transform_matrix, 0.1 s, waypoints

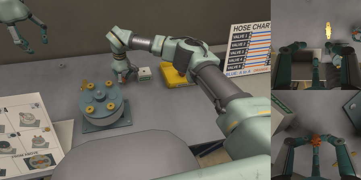R 587 -33 42, 0 0 -100, -26 97 0, 25, tips 0 -21 145, 18 10 146, -17 10 145. L 590 274 290, 0 0 -100, 50 -87 0, 59, tips 0 37 147, 33 -19 147, -32 -19 147. Camera 101 -13 568, 60 -11 -79, -18 -98 0
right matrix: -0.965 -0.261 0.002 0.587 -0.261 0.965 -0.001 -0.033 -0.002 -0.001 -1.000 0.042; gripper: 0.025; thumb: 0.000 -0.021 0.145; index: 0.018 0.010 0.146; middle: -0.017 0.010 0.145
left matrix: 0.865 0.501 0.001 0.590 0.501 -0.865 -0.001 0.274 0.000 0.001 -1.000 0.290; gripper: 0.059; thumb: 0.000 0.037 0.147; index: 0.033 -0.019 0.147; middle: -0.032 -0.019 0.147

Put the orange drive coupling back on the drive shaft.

right matrix: -0.965 -0.261 0.001 0.583 -0.261 0.965 -0.001 -0.032 -0.001 -0.001 -1.000 0.101; gripper: 0.011; thumb: 0.000 0.001 0.133; index: -0.009 -0.006 0.126; middle: 0.009 -0.005 0.127
left matrix: 0.869 0.495 0.002 0.590 0.495 -0.869 0.000 0.274 0.002 0.002 -1.000 0.290
